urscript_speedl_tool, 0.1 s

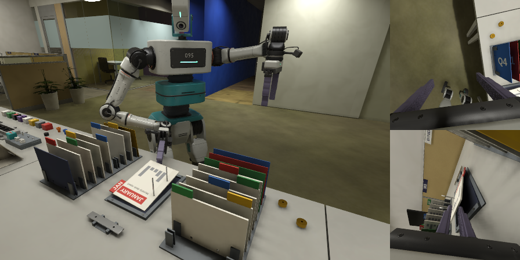R -148 454 765, 3 20 -98, -13 97 19, 19. L 326 210 878, 0 100 0, -53 0 -85, 128. Base. Camera 512, 0 38 93, 100 -1 0

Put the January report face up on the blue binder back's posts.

speedl(in_tool([0.054, -0.158, 0.010, 0.10, -0.50, -0.45]), a=5) # right
rq_move(201) # right
speedl(in_tool([0.000, 0.000, 0.000, 0.00, 0.00, 0.00]), a=5) # left
rq_move(0) # left
set_base([0.000, 0.000, 0.00])
